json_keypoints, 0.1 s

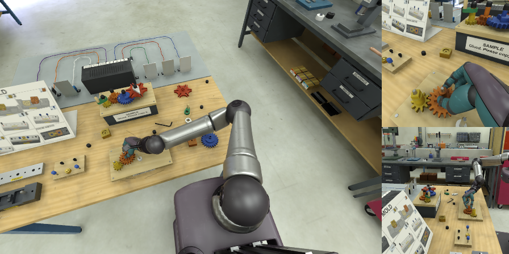R 393 397 64, -22 57 -79, 93 36 0, 4, tips 15 33 124, 16 61 125, 7 45 63, -10 43 56, -22 42 51. Base. Camera 11 142 836, 53 -9 -85, -17 -99 0
{"arm": {"points": [419.4, 329.3, 159.1, 381.5, 392.8, 63.8, 404.2, 401.6, 63.8], "thumb": [15.3, 33.5, 124.3], "index": [15.8, 61.1, 125.3], "middle": [6.8, 44.6, 63.1], "ring": [-10.3, 42.8, 56.2], "little": [-21.9, 41.7, 51.4]}, "base": [0.0, 0.0, 0.000]}

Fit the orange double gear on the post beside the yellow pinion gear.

{"arm": {"points": [419.1, 329.3, 159.1, 383.3, 393.6, 63.8, 401.9, 400.8, 63.8], "thumb": [16.6, 42.5, 121.3], "index": [17.1, 52.2, 122.4], "middle": [6.8, 44.6, 63.0], "ring": [-10.7, 42.4, 55.7], "little": [-21.2, 40.8, 52.2]}}
